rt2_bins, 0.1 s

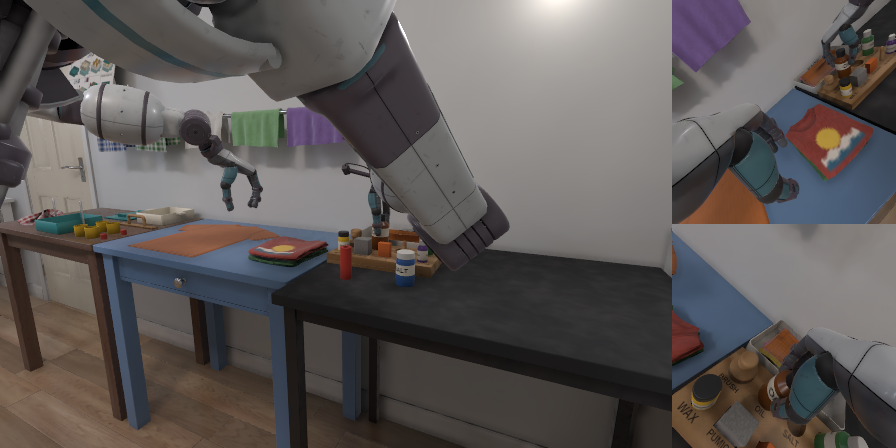R 865 83 876, 0 -1 -100, 94 34 -1, 43, tips 22 25 153, 30 89 154, 6 89 155. L 633 433 956, 0 0 -100, -99 15 0, 60, tips 22 -18 153, 30 -98 154, 6 -98 154. Base. Camera -110 -418 1120, 81 55 -21, 56 -83 -1

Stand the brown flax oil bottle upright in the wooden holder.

0 128 128 127 128 128 128 195 128 128 128 128 128 128 128 128 128 128 128 128 128 128 128 125 128 128 128 128 128 128 128 128 128 128 128 128
